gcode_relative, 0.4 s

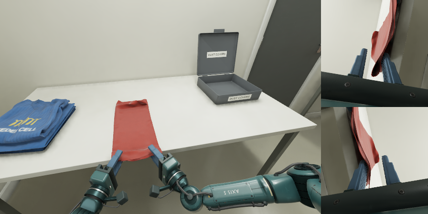R 473 -56 835, 90 43 2, -2 0 100, 30. L 474 66 834, 90 -44 1, 2 0 -100, 30. Base. Head -11 34. Camera 116 -18 1290, 81 -16 -57, -20 -98 0

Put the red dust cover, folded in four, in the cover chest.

T1 G91 G1 X8.1 Y0.3 Z2.7 A-0.1 B1.8 C0.0 S30.4
T2 G91 G1 X8.2 Y-0.3 Z2.9 A0.4 B1.7 C0.0 S30.0
